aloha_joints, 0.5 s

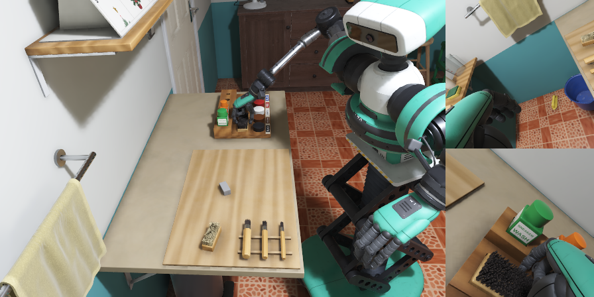R joints 66 115 -91 124 47 -32 59, 346 -496 39, 0 0 -100, 93 -36 0, 30, tips 15 15 124, 15 75 125, 6 45 63, -10 43 56, -22 42 51. L joints -8 53 59 134 76 -105 11, 334 419 263, 0 -1 -100, -100 2 0, 85, tips 15 3 125, 21 -97 125, 4 -97 125, -12 -97 122, -28 -98 106. Torso joints 239. Base. Camera 718 800 857, -17 -80 -58, -96 26 -8
[-0.134, 0.932, 1.023, 2.333, 1.318, -1.830, 0.185, 0.89, 0.015, 0.003, 0.125, 0.021, -0.097, 0.125, 0.004, -0.097, 0.125, -0.012, -0.097, 0.122, -0.028, -0.098, 0.106, 1.157, 2.007, -1.581, 2.172, 0.819, -0.556, 1.035, 0.31, 0.015, 0.015, 0.124, 0.015, 0.075, 0.125, 0.006, 0.045, 0.063, -0.010, 0.043, 0.056, -0.022, 0.042, 0.051, 0.239, 0.000, 0.000, 0.000]

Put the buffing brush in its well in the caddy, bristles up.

[-0.136, 0.929, 1.023, 2.334, 1.316, -1.829, 0.183, 0.89, 0.015, 0.003, 0.125, 0.021, -0.097, 0.126, 0.004, -0.097, 0.125, -0.012, -0.097, 0.122, -0.028, -0.098, 0.106, 1.169, 2.073, -1.474, 2.222, 0.994, -0.624, 0.904, 0.37, 0.016, 0.012, 0.124, 0.015, 0.081, 0.126, 0.006, 0.045, 0.063, -0.010, 0.042, 0.056, -0.021, 0.042, 0.051, 0.240, 0.000, 0.000, 0.000]
